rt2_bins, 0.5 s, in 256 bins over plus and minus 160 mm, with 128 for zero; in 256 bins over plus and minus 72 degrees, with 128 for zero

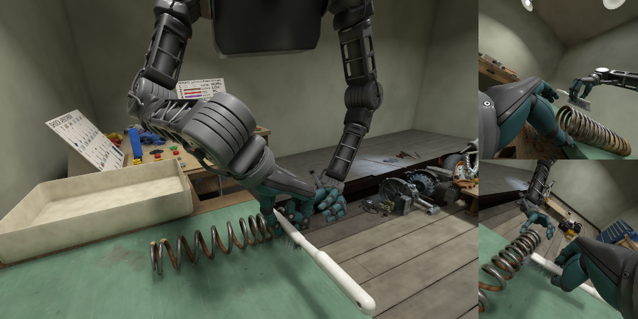R 486 -96 923, 1 0 -100, -22 98 0, 11, tips 16 34 124, 23 60 125, 7 60 125, -10 43 56. L 351 12 859, 45 -89 -11, -79 -33 -52, 84, tips 15 3 125, 21 -96 125, 4 -96 125, -13 -97 122. Base. Camera 810 -206 1182, -93 11 -35, 14 99 -7

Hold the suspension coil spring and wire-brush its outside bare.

0 111 129 132 129 128 80 255 128 128 128 128 128 128 128 128 128 128 128 128 128 128 128 128 128 128 33 128 128 128 128 128 128 128 128 128 128 128 128 128 128 128
